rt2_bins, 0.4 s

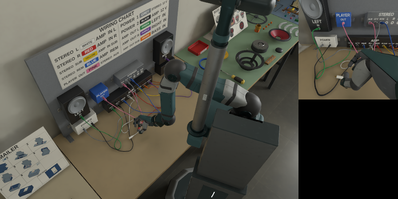R 10 515 82, -51 41 -76, 64 77 -1, 11, tips 17 28 107, 17 65 107, 6 43 74. Base. Camera -711 147 1326, 60 23 -77, 36 -93 0

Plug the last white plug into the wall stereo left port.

0 115 124 101 130 126 135 227 128 128 128 128 128 128 128 128 128 128 128 128
